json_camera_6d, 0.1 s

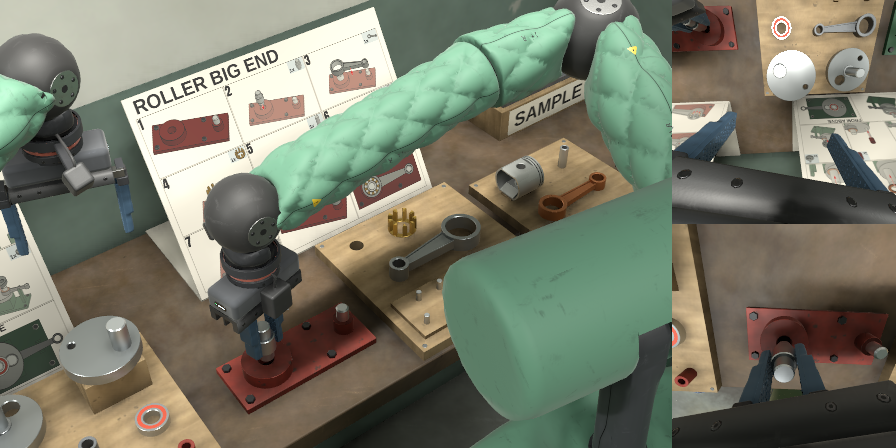R -91 146 1103, 5 76 65, 64 -52 56, 27. L -306 8 1027, 0 75 66, -94 22 -25, 110. Camera 1743, -5 -76 -65
{"right": {"position": [-0.091, 0.146, 1.103], "rotation": [-0.767, -0.386, 0.513, 0.640, -0.524, 0.562], "gripper": 0.027}, "left": {"position": [-0.306, 0.008, 1.027], "rotation": [0.332, 0.618, -0.712, -0.943, 0.218, -0.250], "gripper": 0.110}}

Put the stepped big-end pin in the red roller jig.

{"right": {"position": [-0.091, 0.147, 1.106], "rotation": [-0.767, -0.385, 0.514, 0.640, -0.524, 0.562], "gripper": 0.000}, "left": {"position": [-0.306, 0.009, 1.026], "rotation": [0.331, 0.616, -0.715, -0.944, 0.217, -0.249], "gripper": 0.110}}
